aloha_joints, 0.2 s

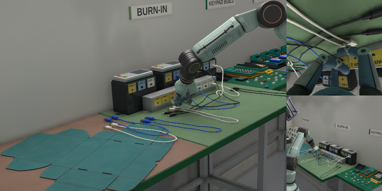R joints -41 33 83 -49 57 48, 533 289 828, 44 -31 -84, 86 40 30, 24, tips 0 27 99, 14 8 133, -14 8 133. Torso joints 110. Base. Camera -528 1545 1338, 69 -67 -27, -70 -71 -6
[-0.711, 0.568, 1.447, -0.862, 0.991, 0.835, 0.17, 0.000, 0.027, 0.099, 0.014, 0.008, 0.133, -0.014, 0.008, 0.133, 0.110, 0.000, 0.000, 0.000]

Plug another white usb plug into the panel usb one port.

[-0.681, 0.544, 1.442, -0.760, 0.944, 0.798, 0.17, 0.000, 0.028, 0.100, 0.014, 0.008, 0.133, -0.014, 0.008, 0.133, 0.110, 0.000, 0.000, 0.000]
